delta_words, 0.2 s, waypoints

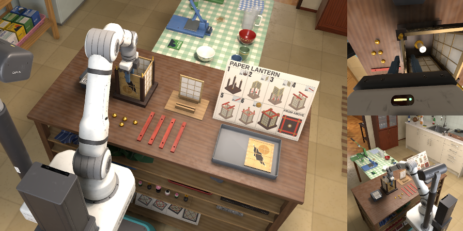R -136 1123 1173, 0 100 1, 34 0 94, 30. Base. Camera 1282, 5 76 64, 100 -6 0

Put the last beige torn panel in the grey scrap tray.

R right 0 ccw 1 close 30 B501500500
